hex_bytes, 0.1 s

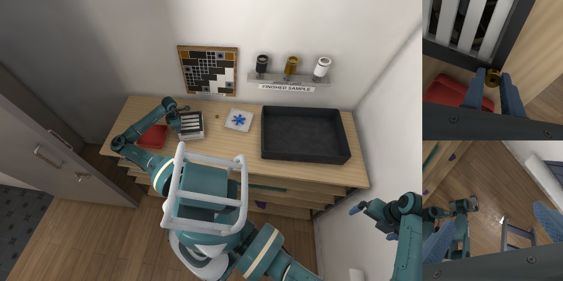R 484 772 143, 0 100 0, 75 0 -67, 110. L -258 946 704, 0 100 0, 24 0 -97, 21. Base. Camera 1055, -6 84 55, 100 7 0

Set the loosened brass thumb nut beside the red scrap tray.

8008008008008008000007F280C78E7FF800813FFF800800800
